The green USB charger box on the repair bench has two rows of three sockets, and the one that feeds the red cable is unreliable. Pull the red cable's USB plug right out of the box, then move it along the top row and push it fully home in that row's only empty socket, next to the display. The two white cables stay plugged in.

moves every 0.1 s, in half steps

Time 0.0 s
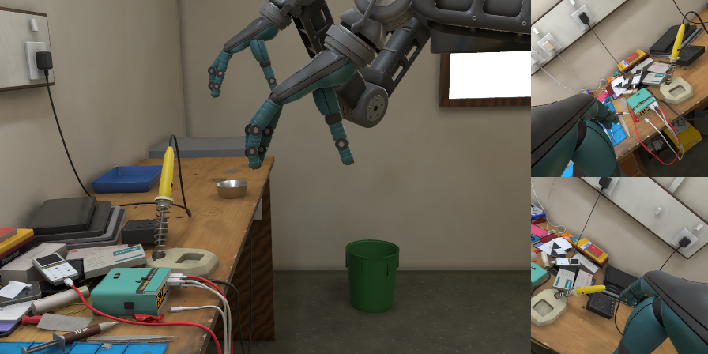C512 R491515519500600500401500512096t515488623i521606624m504606625r487607622e557527569 L512531427499600500599501489096t515512623i521394624m504394625r487393622e621495395

hold
Rm500498500
Ri498500500m500481499r500489501
Ri496500500m500456485r500458494
Ri495500500m502445462r502437467
Rm502459456r503450448
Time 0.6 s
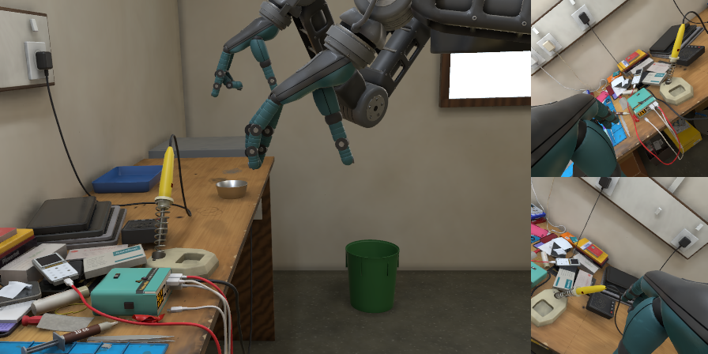C512 R491515519500600500401500512076t515488623i517605624m505552599r488550602e557527569 L512531427499600500599501489096t515512623i521394624m504394625r487393622e621495395

Ri498500500m502483469r502478458
Rr501496480
Rm500499494r500499493
Rm500500496r500500495
Rr500501496 B500500506
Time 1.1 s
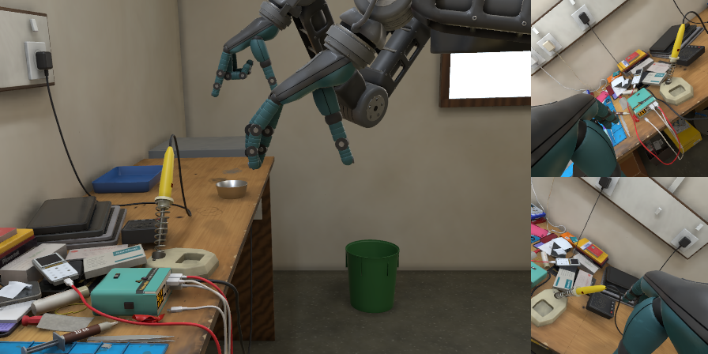C512 R491515519500600500401500512072t515488623i515605624m506544575r490540567e557527569 L512531427499600500599501489096t515512623i521394624m504394625r487393622e621495395

B500500519
B500500538
B500500554
B500500563
B500500564
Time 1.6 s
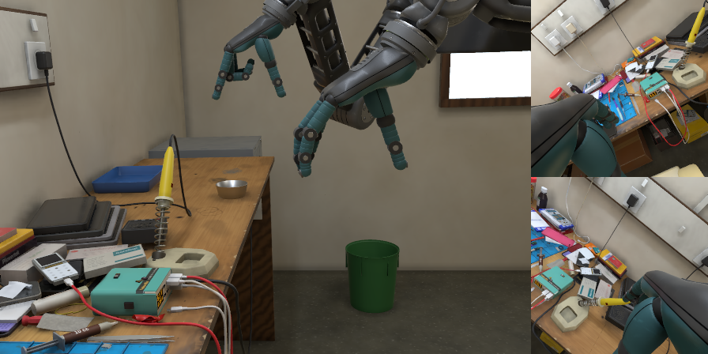C512 R494515500500600500400500496072t515488623i515605624m506544575r490540566e551527562 L529531413499600500600501505096t515512623i521394624m504394625r487393622e639495398

B500500558
B500500546
B500500528
hold
hold
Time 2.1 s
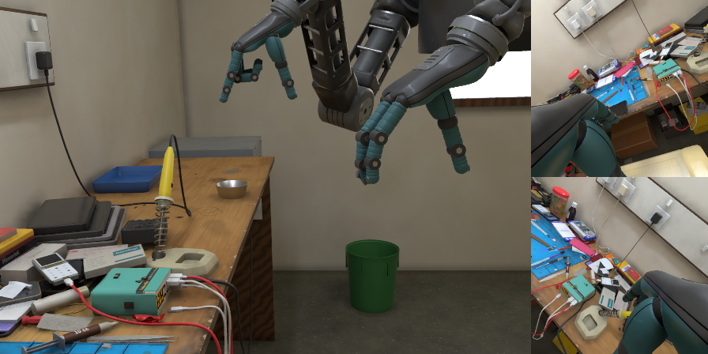C512 R497515487500600501401500484072t515488623i515605624m506544575r490540566e546527554 L542531405499600500599501516096t515512623i521394624m504394625r487393622e656495404

hold
hold
hold
R500502500 L500502500
R500510500e500510500 L500510500e500510500
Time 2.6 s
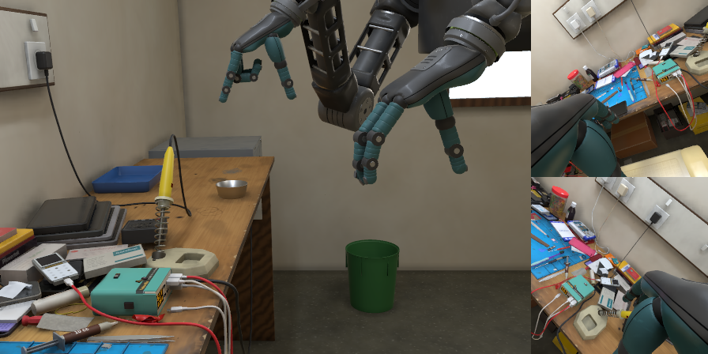C512 R497515488500600500401500485072t515488623i515605624m506544575r490540566e546528554 L542532405499600500599501516096t515512623i521394624m504394625r487393622e656495404

R500522500e500522500 L500522500e500522500
R500534500e498534499 L500534500e500536500
R500542500e500542500 L500544500e500542500
R500552500e502548504 L500552500e502546501
R500554500e504548505 L500552500e502546501
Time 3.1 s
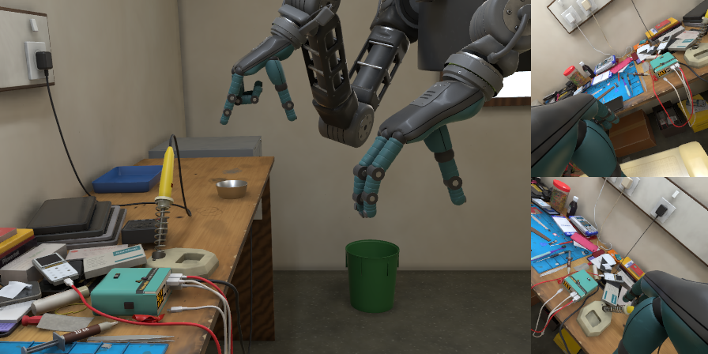C512 R497526488500600500401500485072t515488623i515605624m506544575r490540566e546536554 L542542405500600500599500516096t515512623i521394624m504394625r487393622e656504404

R500548500e502546501 L500546500e502544501
R500546500e502546501 L500546500e502544501
R500544500e500544500 L500546500e502544501
R500542500e500542500 L501544503e500544500
R500542500e500542500 L499542502e500542500
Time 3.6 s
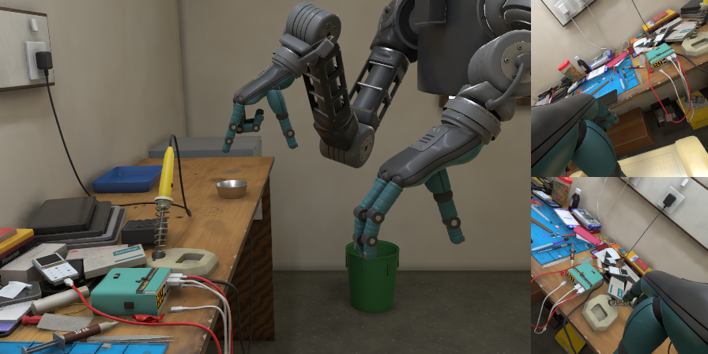C512 R497538488500600500401500485072t515488623i515605624m506544575r490540566e547548555 L542554405500600500599500516096t515512623i521394624m504394625r487393622e656515404

R500540500e500542500 L500540500e500542500
R500542500e500542500 L501542498e500542500
R500542500e498542499 L500542500e500542500
R500542500e500542500 L500542500e500544500
R500540500e498542499 L500540500e500542500
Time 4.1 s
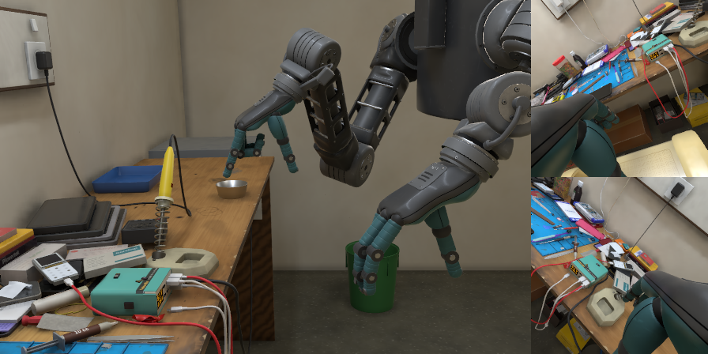C512 R497549488500600500401500485072t515488623i515605624m506544575r490540566e547559555 L542565405500600500599500516096t515512623i521394624m504394625r487393622e656526404

R500542500e500544500 L500542500e500544500
R500544500e500544500 L500544500e500544500
R500542500e500544500 L500544500e500544500
R500538500e498542496 L500538500e498542499
R500530500e494538494 L500530500e499542497
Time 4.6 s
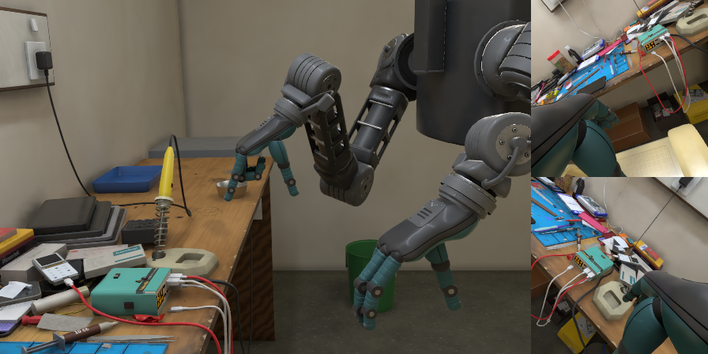C512 R497559488500600500401500485072t515488623i515605624m506544575r490540566e546570554 L542576405500600500599501516096t515512623i521394624m504394625r487393622e656537404

R500518500e496524495 L500518500e498528499
hold
hold
hold
hold
hold
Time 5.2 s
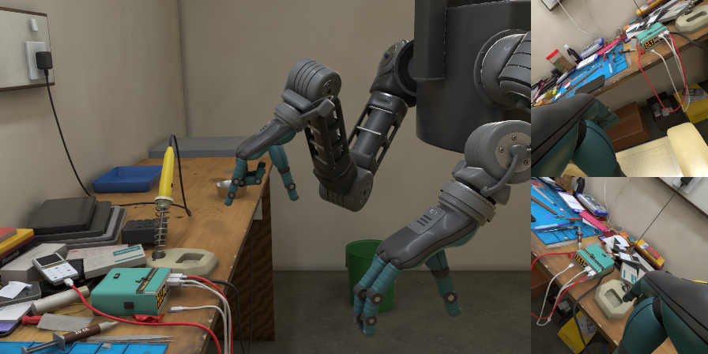C512 R497561488500600500401500485072t515488623i515605624m506544575r490540566e546573554 L542577405499600500599501516096t515512623i521394624m504394625r487393622e656540404

Le500508504
Le496532514
Le491552525
Le487562532
Le483562534
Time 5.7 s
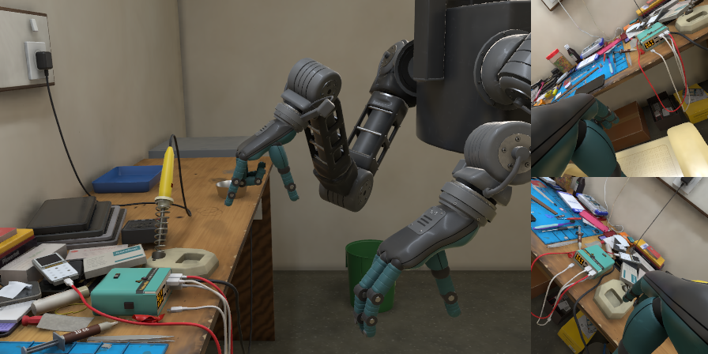C512 R497561488500600500401500485072t515488623i515605624m506544575r490540566e546573554 L542577405499600500599501516096t515512623i521394624m504394625r487393622e654549408

Le479562537
Le476560537
R499500497501496503500t500508502i500493502 L494496501499504502500t500492501i500507501m500508500r500508500e474550531
R500502493505486510500t500512501i500489501e472494530 L479488508495518504500t500489501i500512501m500512500r500512500e472526503
R500502486509474520500t500512501i500488501e447484550 L461478513491532506500t500487501i500514501m500512500r500512500
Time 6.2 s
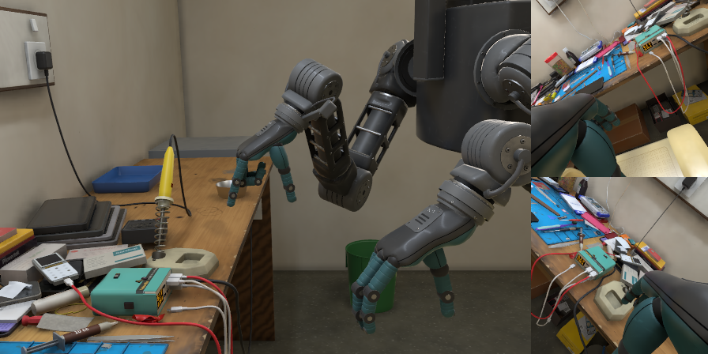C512 R497561487497600502402498481061t515495625i515598626m506544575r490540566e544573556 L540576406498600499599502511088t515505624i521402626m504401625r488401622e648562415

R497504482509468523500t500511500i500488500e438476558 L443468516489538510500t500488500i500511500m500512500r500512500
R498506477509468523500t500511500i500488500e446474548 L433460519489538510500t500488500i500511500m500512500r500512500
R499506478510468521500t500511500i500488500e462478538 L430460522489538510500t500498500i500500499m500501500r500506500
R501506477510468521500t500511500i500488500e477488526 L431462523491538511500t500486500i500507500m500504500r500506500
R498506477508468521500t500510500i500488500e485492524 L431466523491538511500t500499500i500501500m500501500
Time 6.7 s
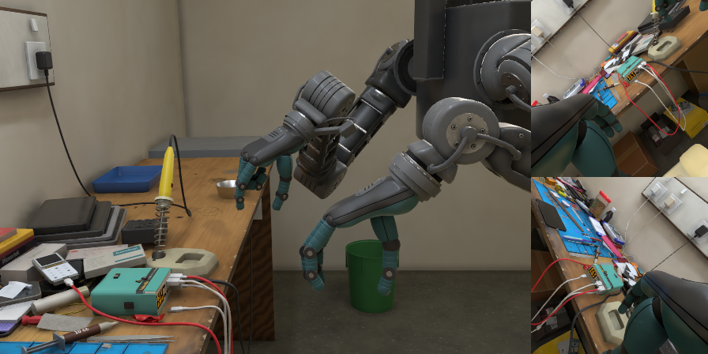C512 R496562482476597508413482453034t515512625i515579625m506544575r490540566e532567567 L523567411488599491597509477063t515491625i521414625m504412625r488415622e634556401

R495508478508468521500t500509500i500488500 L431468523491538511500t501484499i500510500m500507500
R494508480509468523500t500509500i500488500 L429470526491538511500t500501500i500501500m500501500
R494508480509468523500t500510500i500488500 L431476527491538511500t500502500m500503500
R492508479509468523500t500510500i500494500 L431480527491538511500i500498500m500501500
R490512479510468521500t500511500i500494500 L432484528491538511500
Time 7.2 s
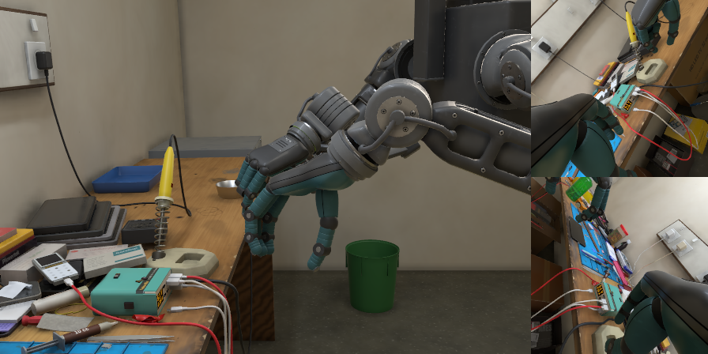C512 R494563476455589506435472429011t515527625i516562626m506544574r490540566e529565573 L505560417476597489582514445053t515487625i521418625m504418625r488418622e618544388

R488514481510470521500t500505498i501492498m500500499 L432488528491536511500
R486512481509470523500t500501500i500498500m500500499 L431492530491536511500
R486514481509468523500t500506498i501494498 L432496533491538511500
R483516482509468523500t502519494i503484493m500500498r500500497 L432502537491538511500
R482516484508468521500t500503500i500502500m500500501r500500499 L430506539491538511500
